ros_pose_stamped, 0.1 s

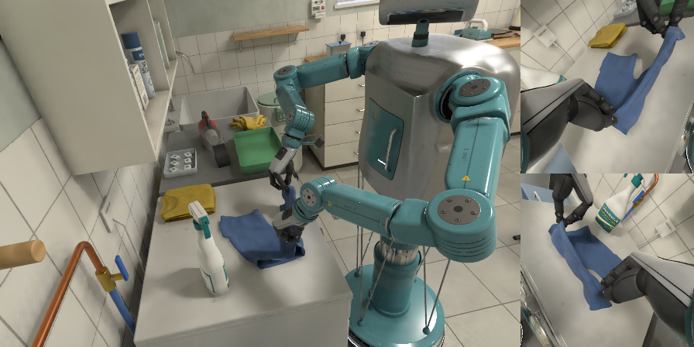R 421 -35 962, -11 -4 -99, 92 38 -12, 0, tips 13 41 125, 22 50 126, 6 53 125. L 445 164 924, -19 -10 -98, -89 44 13, 0, tips 15 -39 125, 22 -50 125, 7 -49 126. Base. Camera 578 795 1555, -8 -84 -53, -98 16 -10
right_pose: {position: {x: 0.4210, y: -0.0350, z: 0.9621}, orientation: {x: -0.556, y: -0.829, z: 0.049, w: 0.033}}
right_gripper: {position: 0.0000}
right_thumb: {thumb_x: 0.0129, thumb_y: 0.0410, thumb_z: 0.1247}
right_index: {index_x: 0.0219, index_y: 0.0500, index_z: 0.1256}
right_middle: {middle_x: 0.0058, middle_y: 0.0530, middle_z: 0.1251}
left_pose: {position: {x: 0.4454, y: 0.1641, z: 0.9243}, orientation: {x: 0.528, y: -0.842, z: -0.010, w: 0.108}}
left_gripper: {position: 0.0000}
left_thumb: {thumb_x: 0.0152, thumb_y: -0.0389, thumb_z: 0.1248}
left_index: {index_x: 0.0225, index_y: -0.0495, index_z: 0.1255}
left_middle: {middle_x: 0.0068, middle_y: -0.0491, middle_z: 0.1257}
base: {forward: 0.0000, left: 0.0000, turn_left: 0.000}

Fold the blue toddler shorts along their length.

right_pose: {position: {x: 0.4453, y: -0.0347, z: 0.9759}, orientation: {x: -0.546, y: -0.837, z: 0.033, w: 0.026}}
right_thumb: {thumb_x: 0.0193, thumb_y: 0.0753, thumb_z: 0.1074}
right_index: {index_x: 0.0181, index_y: 0.0264, index_z: 0.1130}
right_middle: {middle_x: 0.0052, middle_y: 0.0423, middle_z: 0.1195}
left_pose: {position: {x: 0.4598, y: 0.1647, z: 0.9315}, orientation: {x: 0.546, y: -0.832, z: 0.002, w: 0.102}}
left_thumb: {thumb_x: 0.0197, thumb_y: -0.0727, thumb_z: 0.1083}
left_index: {index_x: 0.0176, index_y: -0.0264, index_z: 0.1134}
left_middle: {middle_x: 0.0050, middle_y: -0.0382, middle_z: 0.1195}
